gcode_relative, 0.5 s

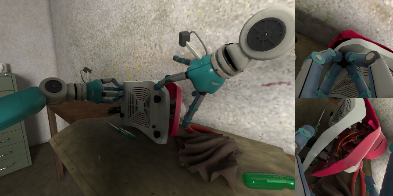R 475 270 173, 19 85 -50, 92 -33 -21, 112, tips 0 -63 123, 95 0 110, 0 62 123, -92 0 112. L 465 516 145, 98 -19 -8, 5 -16 99, 13, tips 0 12 122, 13 0 122, 0 -14 122, -13 0 122. Head 44 12. Camera 146 65 234, 70 68 -21, 69 -72 0

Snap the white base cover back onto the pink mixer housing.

T1 G91 G1 X0.0 Y0.0 Z0.0 A0.0 B0.0 C0.0 S111.7
T2 G91 G1 X23.7 Y2.5 Z0.7 A-0.9 B5.8 C-3.4 S0.0
